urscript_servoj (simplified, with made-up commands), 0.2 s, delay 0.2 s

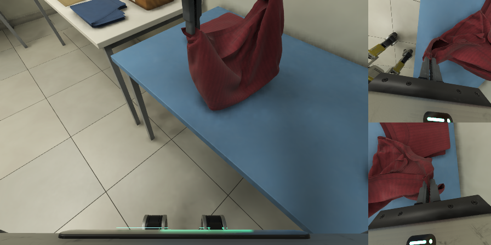R joints 109 14 -113 43 -92 79 -12, 679 -230 1076, 39 -32 -86, 55 -67 49, 5. L joints 116 7 -105 70 -61 83 101, 489 -18 1078, 4 -9 -100, 67 -74 9, 4. Torso joints 401. Base. Head 0 56. Camera 111 0 1262, 56 0 -83, 0 -100 0
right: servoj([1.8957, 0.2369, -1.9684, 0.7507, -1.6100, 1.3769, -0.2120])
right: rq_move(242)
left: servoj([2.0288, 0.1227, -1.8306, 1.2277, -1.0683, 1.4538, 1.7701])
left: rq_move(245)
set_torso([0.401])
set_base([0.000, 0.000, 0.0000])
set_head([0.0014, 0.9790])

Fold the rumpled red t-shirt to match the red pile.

right: servoj([1.8793, 0.1757, -1.9569, 0.6782, -1.6036, 1.3798, -0.2412])
right: rq_move(245)
left: servoj([2.0362, 0.1620, -1.8369, 1.2616, -1.0708, 1.4513, 1.7858])
left: rq_move(255)
set_base([0.000, 0.000, -0.0104])
